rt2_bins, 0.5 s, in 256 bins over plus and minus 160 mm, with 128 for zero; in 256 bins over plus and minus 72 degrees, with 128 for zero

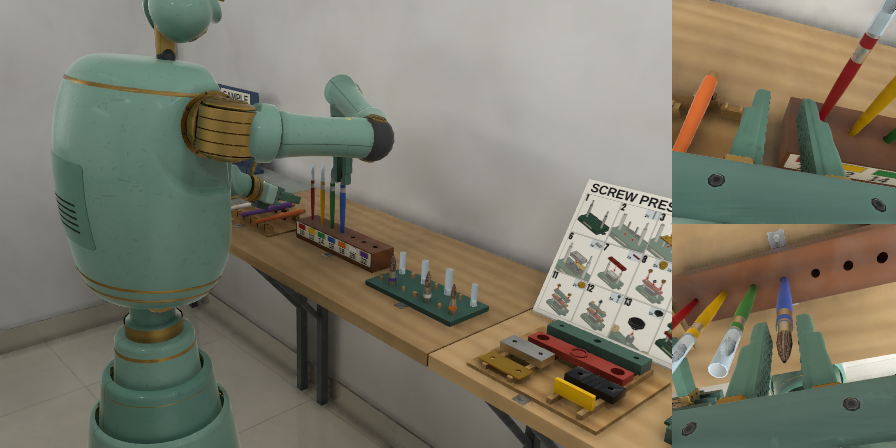R 506 -21 193, 0 0 -100, 1 -100 0, 21. L 472 148 107, 93 0 -37, 1 -100 0, 23. Base. Camera -523 -1304 647, 58 74 -33, 79 -62 1

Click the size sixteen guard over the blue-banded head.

0 129 128 162 128 128 128 207 128 128 128 128 128 128 202 128 128 128
